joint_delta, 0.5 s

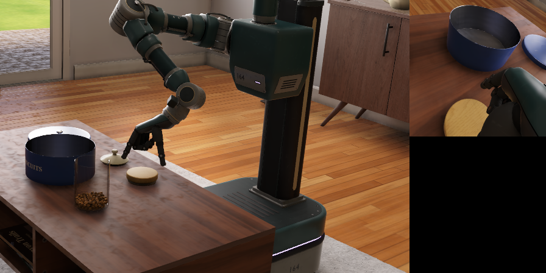R joints 104 12 -126 119 -120 88 -4, 470 -8 491, 27 18 -95, 55 -84 0, 72, tips 15 -12 123, 15 106 124, 6 44 74, -10 40 66, -22 39 59. Torso joints 279. Camera 1534 1458 1182, -62 -71 -32, -77 64 7

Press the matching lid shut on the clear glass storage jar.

R440509496486446515506493t500505502i500495502m500500500r500500500l500500500
